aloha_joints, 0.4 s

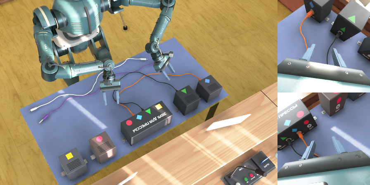R joints 84 21 -97 99 44 -91 -76, 547 -87 106, 60 -25 -76, -38 -92 0, 56. L joints 88 54 -105 108 42 -74 -85, 547 309 89, 57 31 -76, 47 -88 -1, 56. Torso joints 366. Base. Camera 1434 -545 1639, -46 33 -82, 53 84 4
[1.540, 0.950, -1.837, 1.890, 0.726, -1.291, -1.491, 0.51, 1.473, 0.367, -1.696, 1.727, 0.763, -1.592, -1.330, 0.51, 0.366, 0.000, 0.000, 0.000]

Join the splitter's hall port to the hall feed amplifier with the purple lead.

[1.509, 0.973, -1.821, 2.041, 0.727, -1.543, -1.225, 0.51, 1.452, 0.646, -1.698, 2.010, 0.758, -1.728, -1.166, 0.51, 0.366, 0.000, 0.000, 0.000]
